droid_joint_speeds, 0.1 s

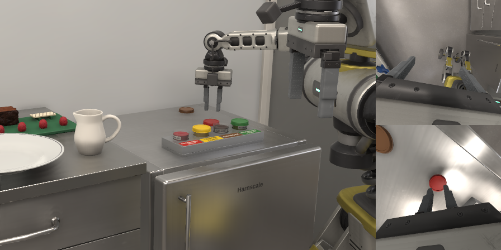R joints 71 116 -79 87 -81 84 -98, 187 -652 56, 0 0 -100, -94 35 0, 26. L joints 12 132 22 113 -37 100 -148, 271 299 310, 0 0 -100, 0 -100 0, 110. Torso joints 346. Base. Camera 632 1137 516, -19 -94 -27, -98 19 3

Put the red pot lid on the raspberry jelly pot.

[-0.02, -0.06, -0.20, -0.04, 0.01, -0.21, -0.02, 0.76, 0.00, 0.00, 0.00, 0.00, 0.00, 0.00, 0.00, 0.00, -0.001, 0.000, 0.000, 0.00]
